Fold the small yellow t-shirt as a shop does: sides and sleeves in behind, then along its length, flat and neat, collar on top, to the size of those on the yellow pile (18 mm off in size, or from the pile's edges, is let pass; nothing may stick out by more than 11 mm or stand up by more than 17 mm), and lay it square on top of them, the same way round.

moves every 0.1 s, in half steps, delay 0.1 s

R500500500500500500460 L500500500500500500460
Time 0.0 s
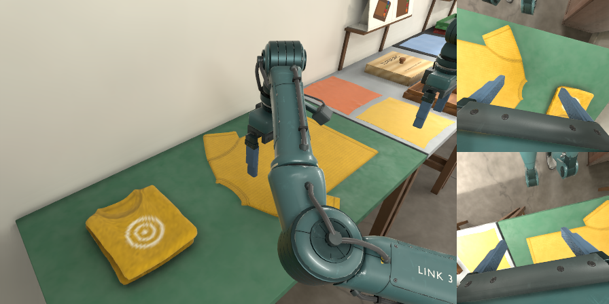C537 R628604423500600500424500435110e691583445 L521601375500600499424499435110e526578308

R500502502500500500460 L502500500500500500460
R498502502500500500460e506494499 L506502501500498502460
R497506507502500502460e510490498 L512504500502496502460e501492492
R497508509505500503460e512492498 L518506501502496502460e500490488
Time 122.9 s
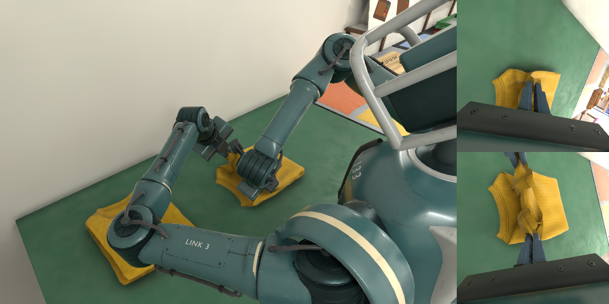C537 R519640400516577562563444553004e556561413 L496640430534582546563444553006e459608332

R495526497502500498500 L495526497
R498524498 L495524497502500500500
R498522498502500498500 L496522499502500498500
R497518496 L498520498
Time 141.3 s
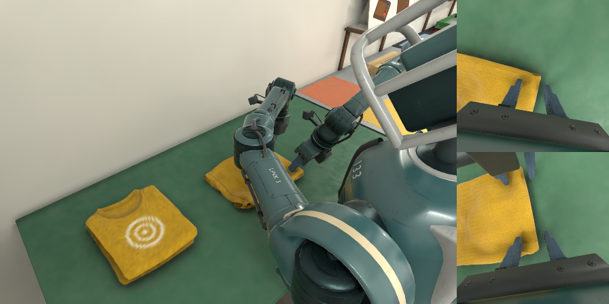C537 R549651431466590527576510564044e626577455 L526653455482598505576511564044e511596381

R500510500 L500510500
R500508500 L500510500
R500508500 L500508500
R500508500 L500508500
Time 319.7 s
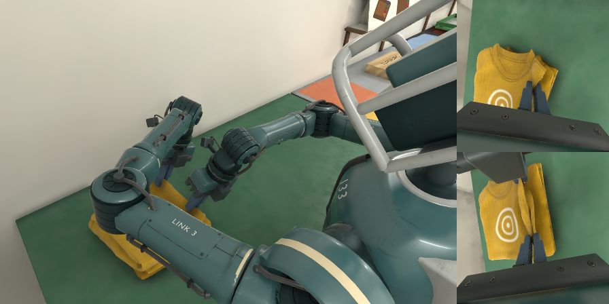C537 R474638378447585499564541564006e559607427 L451640399460590483565541564006e456586336

R505502503498502500500 L507502505498502502500
R504502501 L507502505
R507504503 L505504505
R507504503498500502500 L505504505500500502500
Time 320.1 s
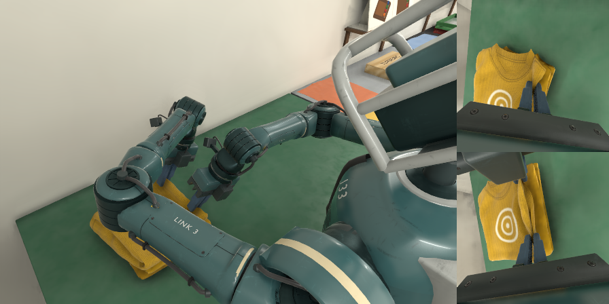C537 R475638379446584499565542563006e560608427 L453640400459590482565542563006e457587337

R505506503 L507506503
R504506501 L507506503498502502500
R504506499498502500500 L505506503
R504506501 L503506504
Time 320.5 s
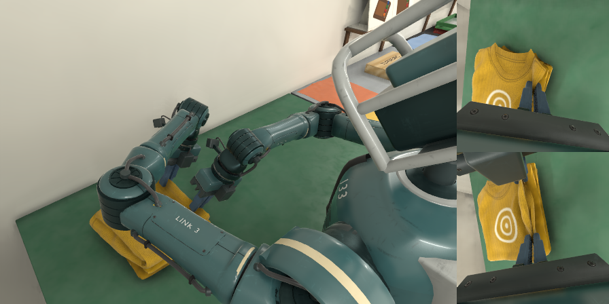C537 R476639380445584499565543563006e562609428 L454642401458589482565543562006e458587338

R502506502 L502504502
R502504500 L502504500
R502502500500500502500
L500502500
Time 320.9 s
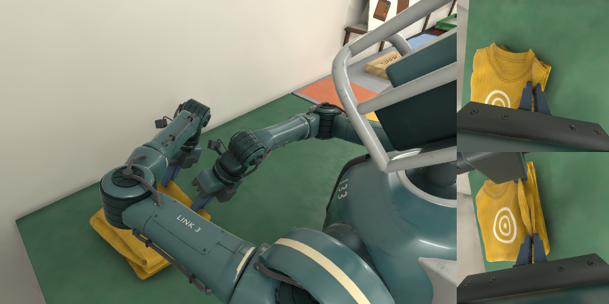C537 R477640380445584499565544562006e562610429 L455643401458589482565543562006e458588338

R500502502
hold
hold
hold
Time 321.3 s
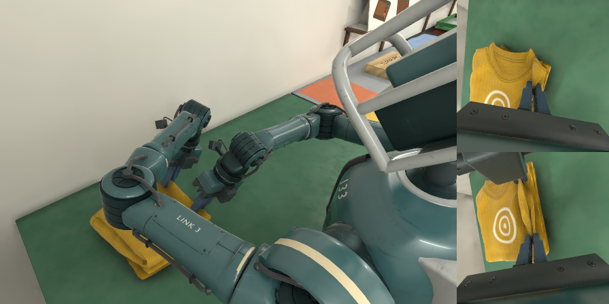C537 R477641380445583499565544562006e563610429 L455643401458589482565543562006e458588338

R500500500500500500520 L500500502498500500520
hold
R500498500
hold
hold
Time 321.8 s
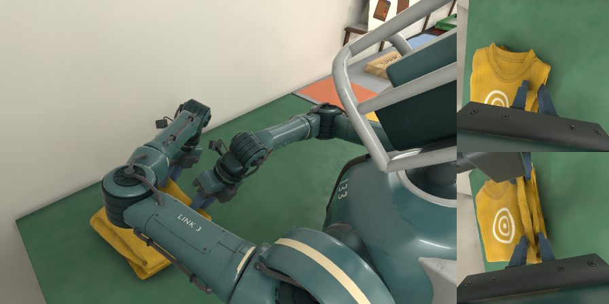C537 R477641380445583499565544562026e563610429 L455643401458589481565544562026e458588339

hold
L500498500
R502498500
R502496502 L502496500
R502494502 L502494502
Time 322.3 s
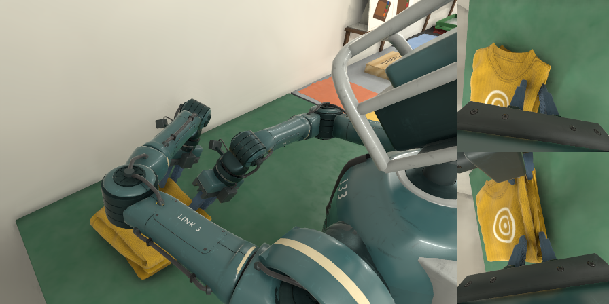C537 R477640380445583499565544562026e563610429 L455642401458589481565544562026e458588339

R503494504500500498500 L503494504
R505492505502500498500 L505492505
R507492507 L509490507502502498500
R509490509504500497500 L509488509504502497500
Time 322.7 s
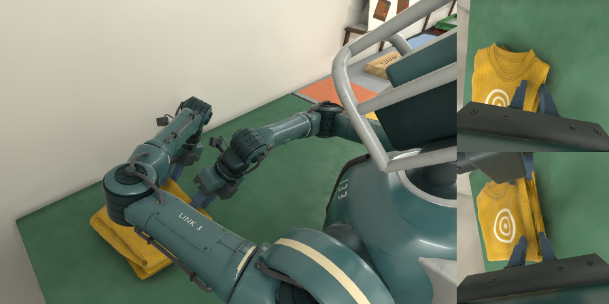C537 R478638381445584500565543562026e563609429 L456641402458589482565543562026e459587340

R509488509503500495500 L509488509503500495500
R509486507505500493500 L509486509505500495500
R507484507505500493500 L507484507505500495500
R507484505505500493500 L505484505507500493500
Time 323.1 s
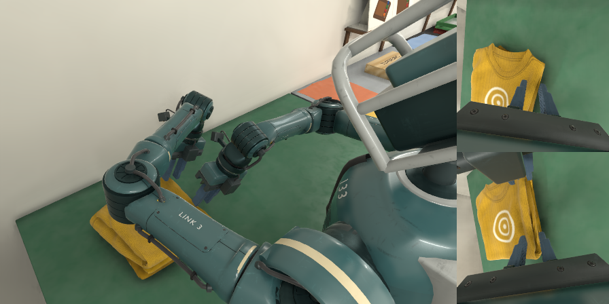C537 R480636383449586502567538564026e563605430 L458638404461591485567539563026e459586340

R505484505507500495500 L505484503505500493500
R503484504507500495500 L503484504505500495500
R500486502505500495500 L503486504505500495500
R500486502 L502488502
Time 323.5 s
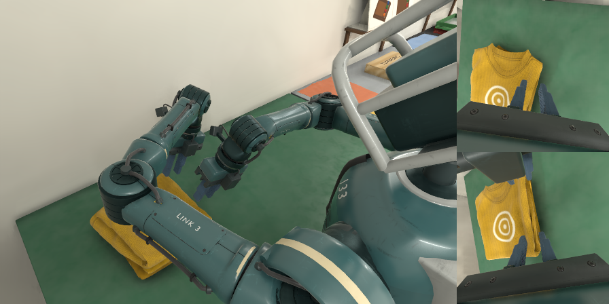C537 R481632384452588506568533565026e561602429 L459634405465593489569533565026e458585338

R500490502502500498500 L502490500502500498500
R502494502502500498500 L500494500502500498500
L500496500
hold
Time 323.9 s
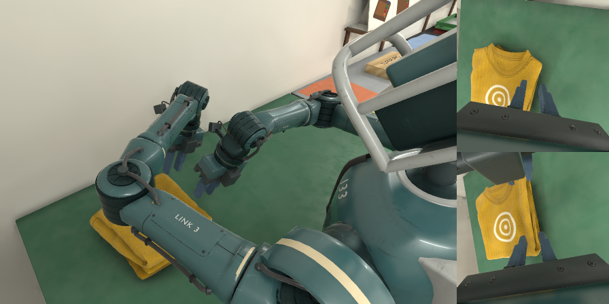C537 R481631384454588507569531565026e560600429 L459633405467594490569532565026e458584338

hold
hold
R500500500500500500540 L498500500500500500540
R500498502502500500540 L498498498500498500540
R501498504502498500540 L497496496502496500540
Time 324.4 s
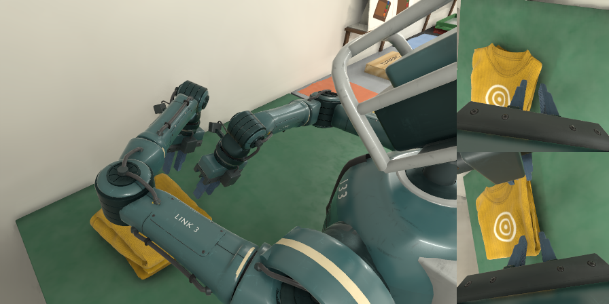C537 R481631384453588507569531566031e560600429 L459633405467594490569532565033e458584338

R503500504502494500540 L497494496502496498540
R505500505502492502540 L497494494502494498540
R505498507504492501540 L495492493502492498540
R505498509506490501540 L493490493504490497540
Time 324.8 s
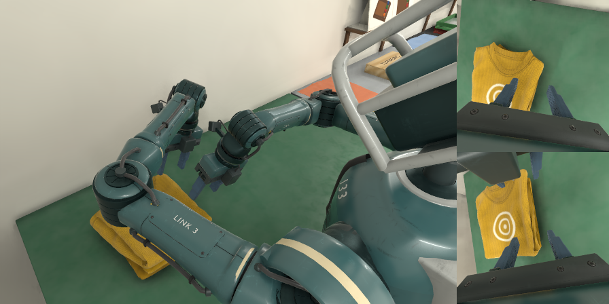C537 R482630385453588507566530569067e562600430 L458631404468594490567530568069e457584336

R506498511506490501539 L493488491504488497537
R508498513507488503500 L492486489506488497500e494482487
R508498513507486503500 L492484487506488497500e493478483
R508498513509484503500 L490482485506484497500e493480483
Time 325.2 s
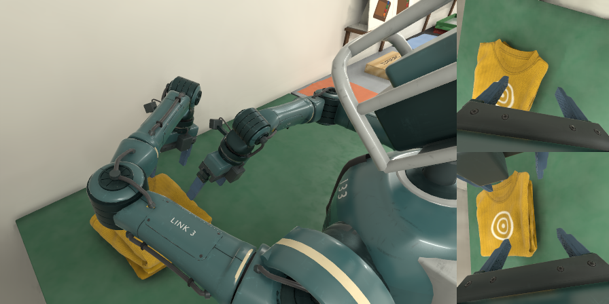C537 R483630387451587507559527576103e565600432 L456629402471595491561526575105e456581333

R508498515509482503500 L490482485505484495500e493484483
R509500517509480503500 L489482483505482495500e493484483
R507500517509480503500 L487482484505482495500e491492479
R505502519509478505500 L485480482507480495500
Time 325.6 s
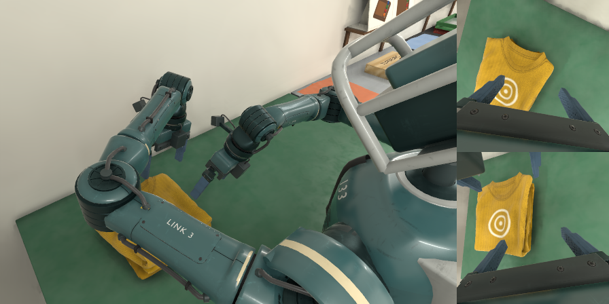C537 R485630390448585506548524585110e569599435 L454625398475596491552521583110e454578329

R505504519509474507500 L487482480507480495500
R503506520509470509500 L486482478508478497500
R501506520508468511500 L486482478508476497500
R499508520508466511500 L484482476506474497500
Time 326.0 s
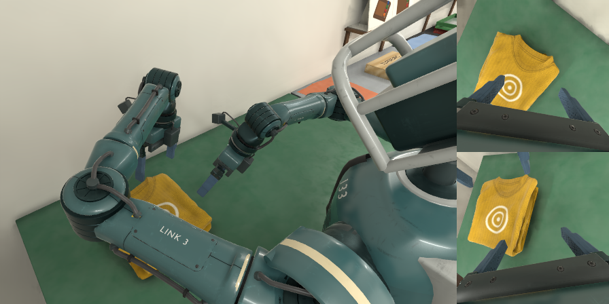C537 R486630395443582501529519594110e577601439 L451621394479598493539515591110e451578323

R499510520508464513500 L484484474504472499500
R497512519508464513500 L484486472504470501500e493486471
R495516519508464513500 L483488470506468501500e495476466
R493520517508464513500 L481490469506468501500e495480466
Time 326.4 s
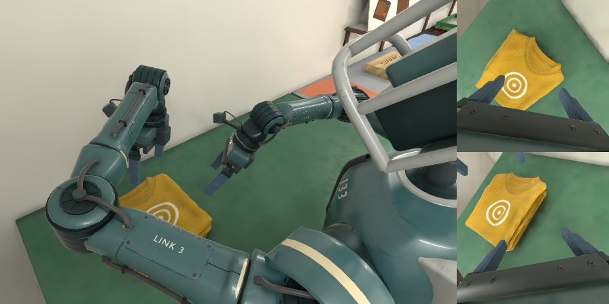C537 R485633399437577489502515599110e584605441 L448618388481598493519511598110e450575317

R490522516508464513500 L481492469506468499500
R490524514508464513500 L483492468506468499500
R488526512508464513500 L483492468504468501500
R487528510506468511500 L483494468504470501500
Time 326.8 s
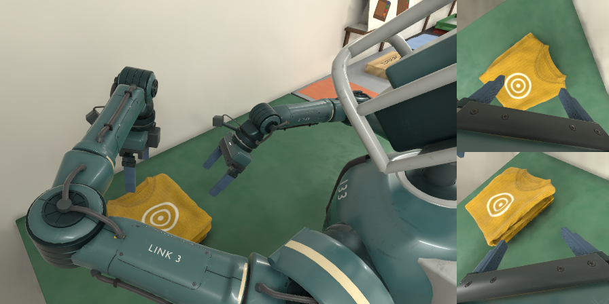C537 R483638402435572477474508596110e588610442 L444616382482598493495506600110e448574311

R487528508502474510500 L483496468504470501500
R486528504500478510500 L485498468506472501500
R486528502499478508500 L485498470506472501500
R486526500501480508500 L485498470504472499500
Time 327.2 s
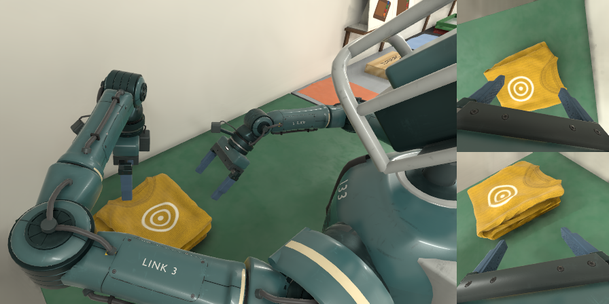C537 R480644404435568465456504590110e588615440 L441615375483598494474502596110e447575304

R488524498501480508500 L486498472504474499500
R490520498499482506500 L486500474504476499500
R489516496499484506500 L488500474504478501500
R489512496501486506500 L488500476502480502500
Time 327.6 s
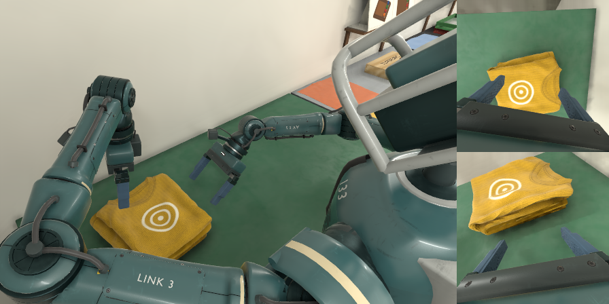C537 R478648403438564456443502582110e586619438 L437615369484599494456498590110e446576298

R491510495501490504500 L488500478502480500500
R493506495498494502500 L489500479502482500500e501494480
R493506495498496502500 L491500481504484499500e501496480
R495504497 L494498485504486501500
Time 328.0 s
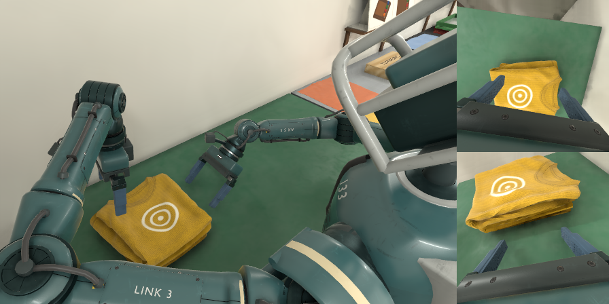C537 R476650402439562451438500578110e584621437 L435615364484599494444496583110e446576294

R495504497500498500500 L494502487502488500500
R495502497500498500500 L495500491500492500500
L497500492500494500500
R498500498500498500500 L497500494
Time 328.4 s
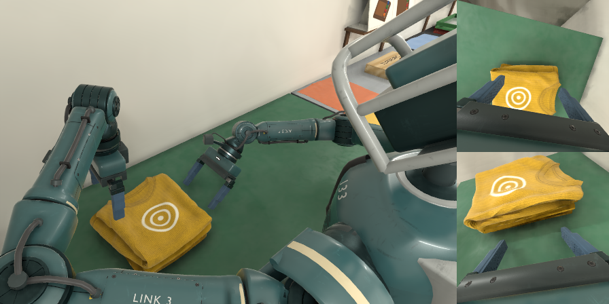C537 R475651401439562450437500577110e583622436 L434615362485599494437495578110e446576292

L497500496500496500500
hold
hold
hold
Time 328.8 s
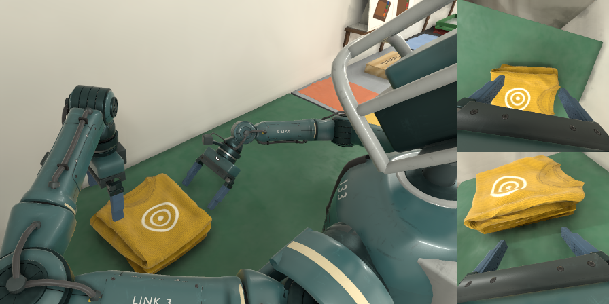C537 R475651401440562450436500577110e582622436 L434615361485599494436495576110e446576291

R500500500500500500494 L500500500502502500500
hold
R500498500500500500494 L498500498502502500500
R500496502500500500494 L496500499504504501500
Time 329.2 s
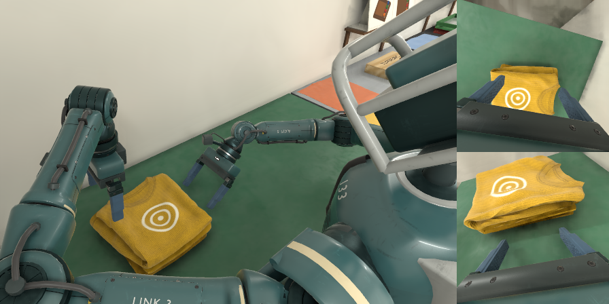C537 R475651401440562450436500577104e582622436 L433615361485599495436494577110e446577291

R502496502 L496500499506506501500
R502494502500500500494 L494500499506506499500
R503494504 L492500499506508499500
R503492504500500500494 L491500497508510501500
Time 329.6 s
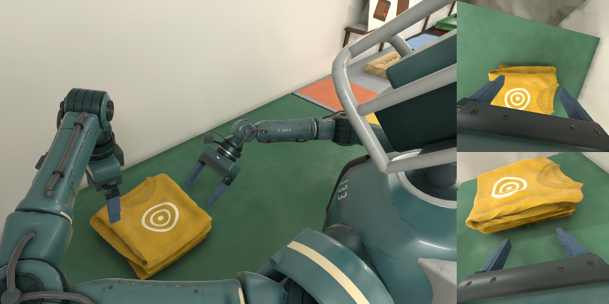C537 R475650402440562450436500577092e583621436 L432615361485599500440491580110e446578288

R503492504 L491498497510512500500
R502490502500502500494 L490498498512512500500
R503490504 L488500498514514500500
R505490505500500500494 L487500496514514500500
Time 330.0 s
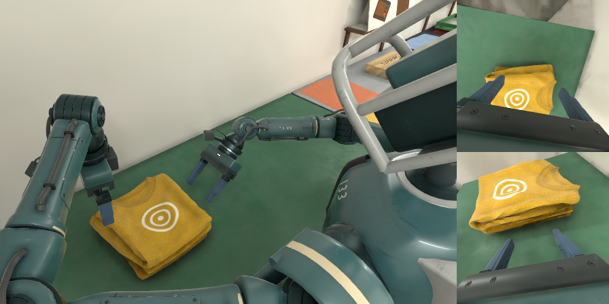C537 R476648403439562450437500577076e583620437 L430615360485598511449483584110e446580283

R505488505 L487498496514516500500
R503486506500500500494 L488498498516518500500
R503486506 L485500496516518500500
R505486505500500500494 L485500496518518499500
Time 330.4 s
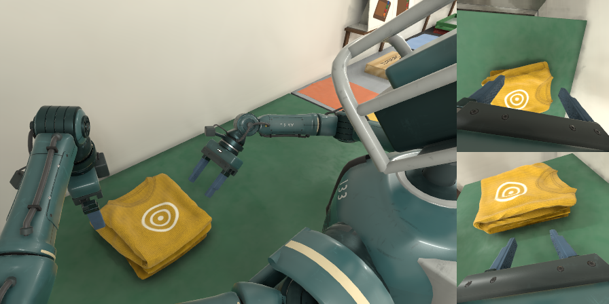C537 R477645404439562450437500577064e584619438 L427614359488596524460473588110e447582276

R505486505 L485500496518520499500
R503486506500502500494 L485500496520520499500
R503486506 L483500497520522499500
R501484508502500500494 L483500497520522499500
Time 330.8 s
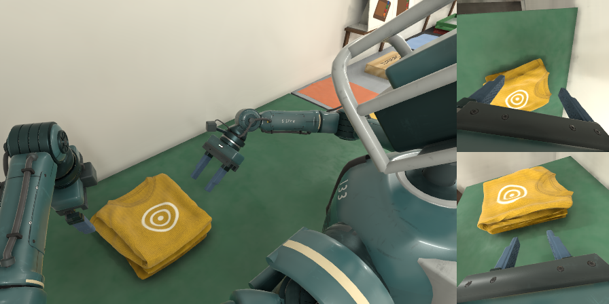C537 R478642405439562451437500578056e585618439 L424614359493592538472462588110e449586269

R501482508 L485500496522524501500
R501482506500500500494 L485502496522524501500
R501484506500502498500 L487504496522524499500
R499486508500502498494 L490504498522524499500
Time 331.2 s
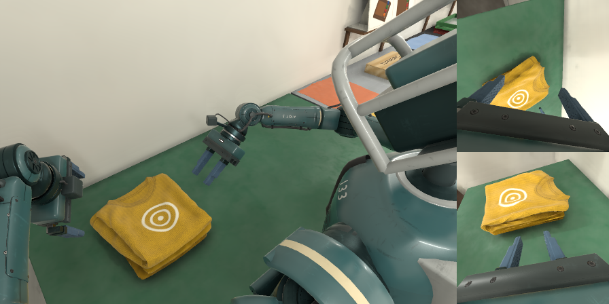C537 R478638406439563451437500578044e585615439 L421615358502585552487448585110e451589264

R497486509 L490504498524526498500
R497484507500502500496 L489506496524526500500
R495484507 L489510496524526500500
R495484507502502500500 L491510497524526498500
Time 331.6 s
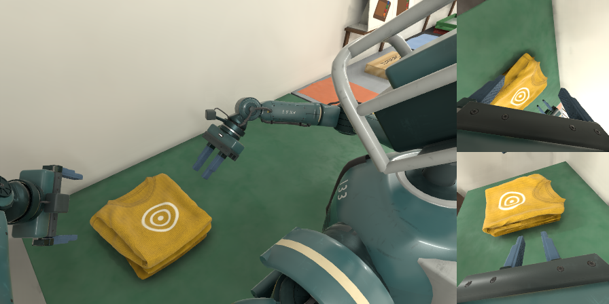C537 R477635408439563452438500579034e584614440 L419617357515573566504433574110e452591260

R495486507 L494512499524526498500
R493486505 L496514499524526500500
R491486505500502498500 L496516499524526500500
R491486505 L498516500522526501500
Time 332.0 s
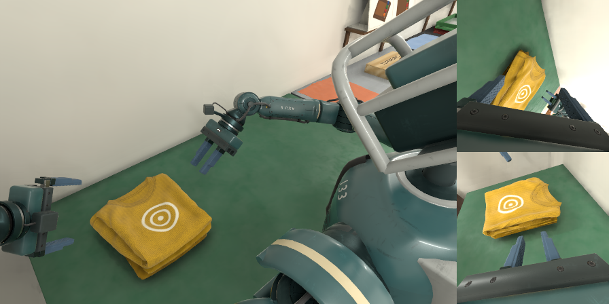C537 R476632409439564453439500579034e583611439 L418619357527562573515422561110e452593260

R493486507500502500500 L500520500522526501500e494506511
R491486507 L502522500522524499500e492506515
R491488507502502500500 L502524500518516499500e494510513
R489490506 L502528502512510498500e498522510
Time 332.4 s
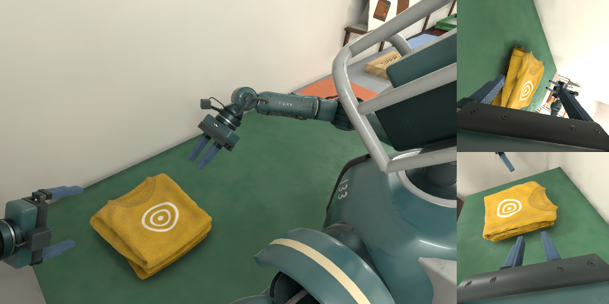C537 R474629411438564454440500580034e581609439 L418624357540550577523414545110e451595263

R491488505 L503530504506506499500e499532508
R489488506500502500500 L503530504504504497500e503540506
R489488506 L505528505e503542506
R491490505 L507528505504502497500e507542503
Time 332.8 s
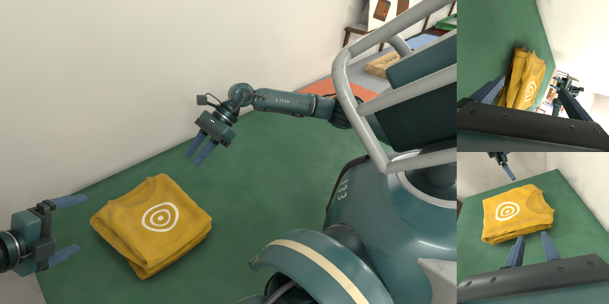C537 R472626412438564455441500581034e579608439 L419630358543547577523412541110e451603265

R490492504500502498500 L507526505e505536503
R490490504 L507522505504502497500e505530503
R490490504 L509518507e505526503
R491490505 L509516509e505522503
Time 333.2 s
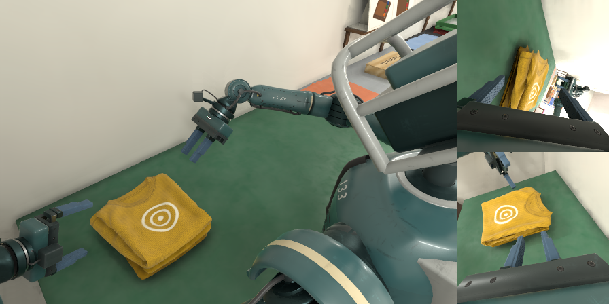C537 R470625413438565455442500581034e576606438 L420635359545544578522410538110e451610266

R491492505 L509514509502500500500e504518501
R492494503502502500500 L509510509e504512499
R492494503 L509508507e502512502
R492494503 L509506507e502512502
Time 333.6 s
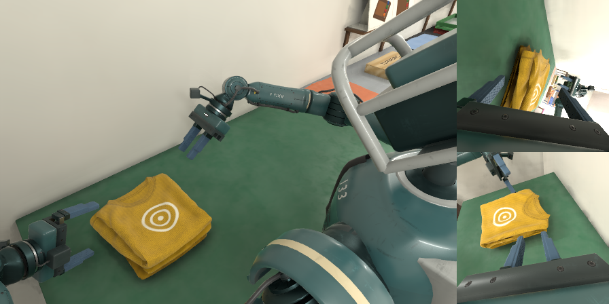C537 R468623413438565456442500582034e575605437 L422637361545544578522410537110e452613266

R494494503 L509508507e502510502
R496496503 L507506507e502510502
R496496503 L507502505e502510502
R494496501 L507504505e502510502
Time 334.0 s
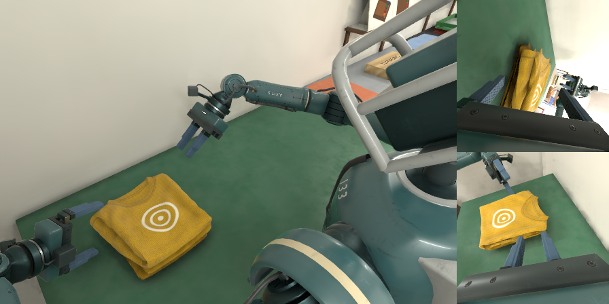C537 R467622414438565456442500582034e574604437 L424638362545544578522410538110e453615266

R496496501500502500500 L505502503e502510502
R498498500 L503502504e501510504
hold
R498500500 L502500502
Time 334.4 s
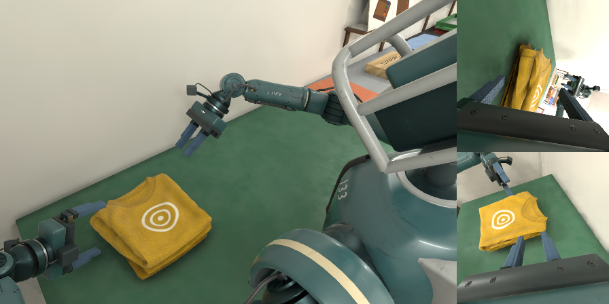C537 R466622414438565457443500582034e573604437 L425639363545544578522410538110e453617267

hold
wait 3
L500500502
L502500502
L505500503
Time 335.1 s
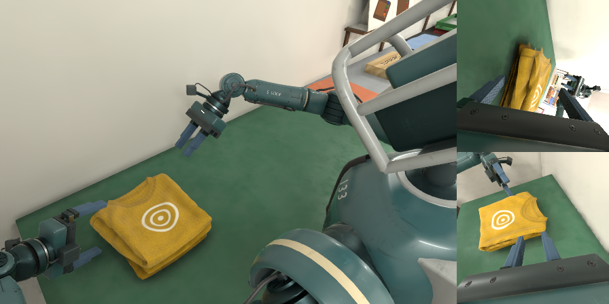C537 R466622414438565457443500582034e573604437 L425639363545544578522410538110e453617267

L505500505
L505500505
L507500507
L509500509
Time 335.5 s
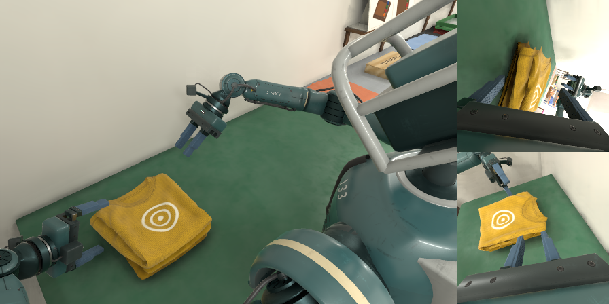C537 R466622414438565457443500582034e573604437 L427639364545544578522410538110e453617267

L509500509
L509500509
L512500510
L512500512
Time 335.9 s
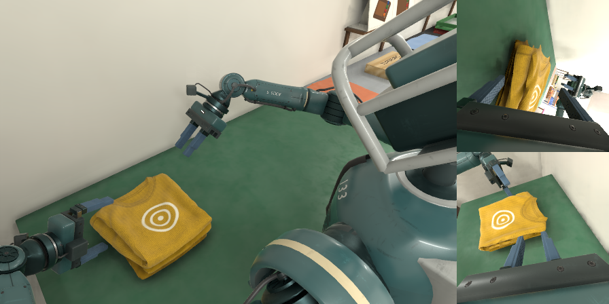C537 R466622414438565457443500582034e573604437 L429639366545544578522410538110e453617267

L512500512
L514500512
L514500512
L514502512
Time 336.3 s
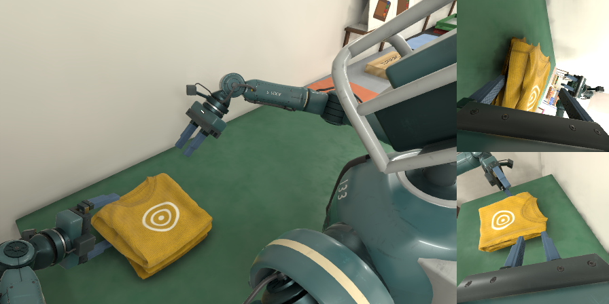C537 R466622414438565457443500582034e573604437 L431638369545544578523410538110e453618267

L514502514
L516502514500500498500
L517502516
L514504514
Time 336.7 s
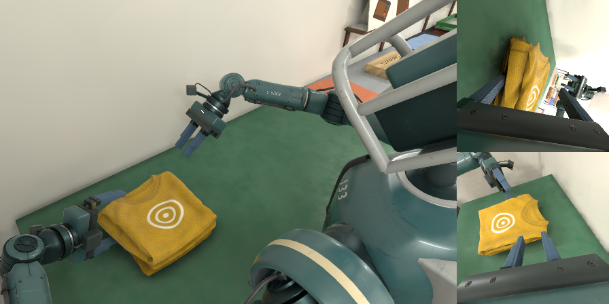C537 R466622414438565457443500582034e573604437 L434638371545544578522410538110e453618268

L514504514
L514504514
L514504514
L512504512
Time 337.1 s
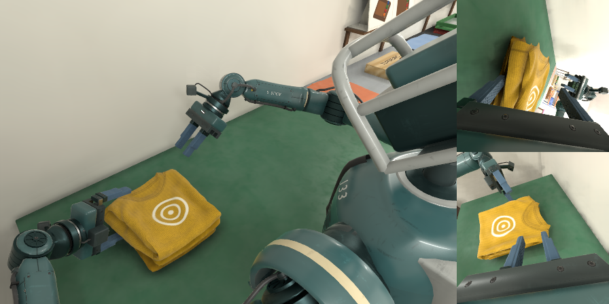C537 R466622414438565457443500582034e573604437 L437638374545544578522410538110e453619268

L512504512
L512504510
L512504510
L509504509
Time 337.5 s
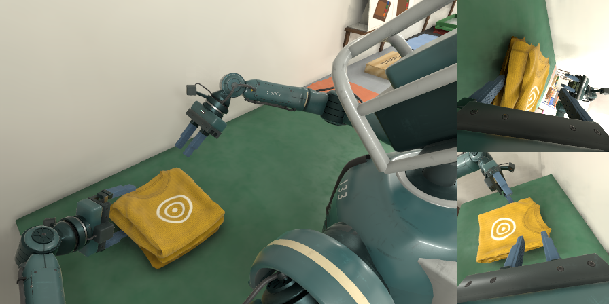C537 R466622414438565457443500582034e573604437 L439638376545544578522410538110e453620269

L507504507
L505504505
L505504505
hold
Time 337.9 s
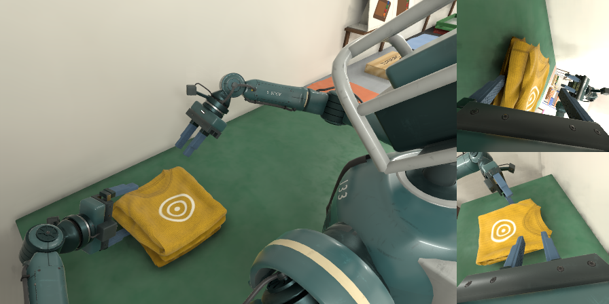C537 R466622414438565457443500582034e573604437 L439638376545544578522410538110e453620269

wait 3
L502504502
L503504504
L505504505
L507504507
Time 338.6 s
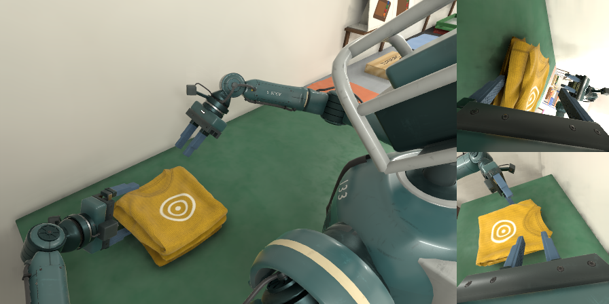C537 R466621414438565457443500582034e573604437 L440638377545544578522410538110e453620270

L509504507
L511504508
L512504510500500498500
L514502512e498496502
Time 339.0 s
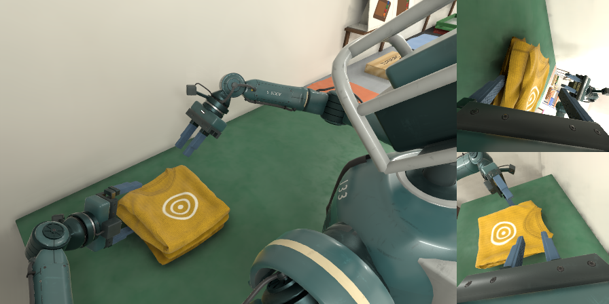C537 R466621414438565457443500582034e573604437 L442638378545544578522410538110e453621270

L514502512
L514502510
L511504508
L509504509
